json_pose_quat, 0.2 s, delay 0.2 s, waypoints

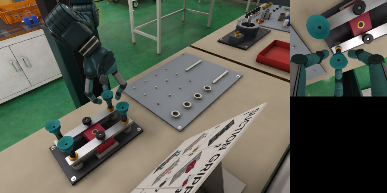R 377 -183 968, 0 0 -100, -87 -50 0, 49, tips 0 -33 152, 28 16 152, -29 16 152. Base. Camera 791 -424 1350, -53 53 -66, 74 67 -6
{"arm": {"position": [0.377, -0.183, 0.968], "rotation": [0.001, 0.865, -0.501, -0.001], "gripper": 0.049, "thumb": [0.000, -0.033, 0.152], "index": [0.028, 0.016, 0.152], "middle": [-0.029, 0.016, 0.152]}, "base": [0.000, 0.000, 0.000]}

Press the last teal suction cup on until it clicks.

{"arm": {"position": [0.377, -0.183, 1.008], "rotation": [0.002, 0.865, -0.501, -0.002], "gripper": 0.050, "index": [0.028, 0.017, 0.152]}}
